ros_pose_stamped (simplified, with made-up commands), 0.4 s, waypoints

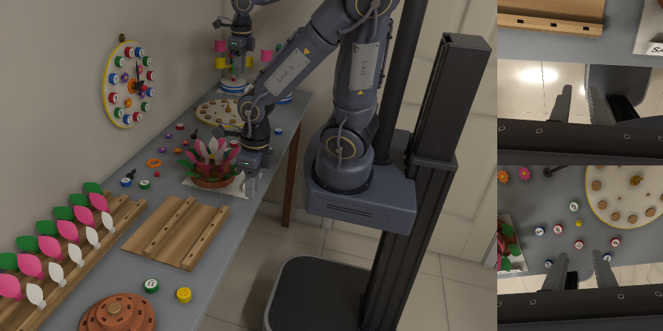R 457 -170 249, 0 0 -100, -3 -100 0, 34. L 262 298 121, 0 0 -100, -4 -100 0, 23. Base. Camera 52 1056 680, 24 -81 -53, -95 -31 4
right_pose: {position: {x: 0.4572, y: -0.1702, z: 0.2490}, orientation: {x: 1.000, y: -0.016, z: 0.000, w: 0.002}}
right_gripper: {position: 0.0339}
left_pose: {position: {x: 0.2620, y: 0.2978, z: 0.1215}, orientation: {x: 1.000, y: -0.018, z: 0.000, w: 0.000}}
left_gripper: {position: 0.0228}
base: {forward: 0.0000, left: 0.0000, turn_left: 0.000}

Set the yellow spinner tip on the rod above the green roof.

right_pose: {position: {x: 0.4576, y: -0.1672, z: 0.0992}, orientation: {x: 1.000, y: -0.017, z: 0.002, w: -0.001}}
left_pose: {position: {x: 0.2622, y: 0.2976, z: 0.1214}, orientation: {x: 1.000, y: -0.018, z: -0.001, w: 0.000}}
base: {forward: -0.0001, left: 0.0001, turn_left: 0.000}
